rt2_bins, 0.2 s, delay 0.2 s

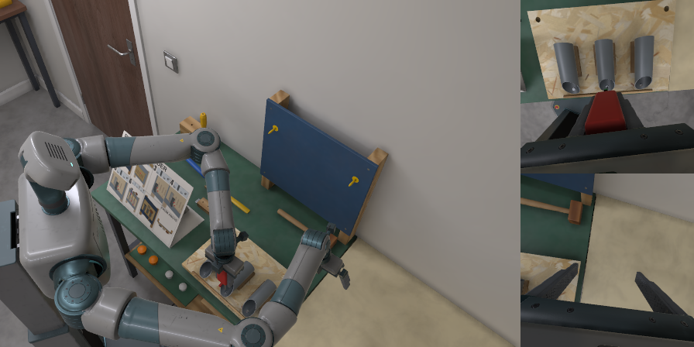R 795 -254 1080, 34 -1 -94, 49 -85 19, 128. L 475 -120 978, 0 0 -100, 55 -83 0, 42. Base. Camera 287 -787 2423, 25 58 -78, 94 -33 6

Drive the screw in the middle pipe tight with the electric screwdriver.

0 128 128 128 128 128 128 0 128 128 128 128 128 132 191 128 128 128
